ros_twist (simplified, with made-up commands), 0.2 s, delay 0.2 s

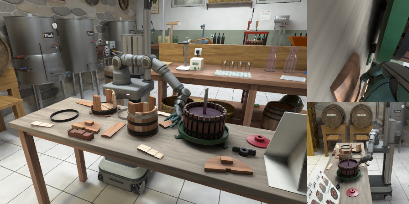R 352 474 12, 54 -60 -59, 74 67 0, 49, tips 12 -3 104, 13 81 106, 5 36 61. Base. Camera 1281 778 514, -86 -37 -36, -39 92 0

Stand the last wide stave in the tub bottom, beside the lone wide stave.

twist: {linear: {x: -0.037, y: 0.025, z: 0.013}, angular: {x: 0.16, y: 0.19, z: 0.34}}
gripper: {position: 0.048}
thumb: {thumb_x: 0.000, thumb_y: 0.000, thumb_z: 0.000}
index: {index_x: 0.000, index_y: 0.000, index_z: 0.000}
middle: {middle_x: 0.000, middle_y: 0.000, middle_z: 0.000}
cmd_vel: {linear: {x: 0.000, y: 0.000}, angular: {z: 0.00}}
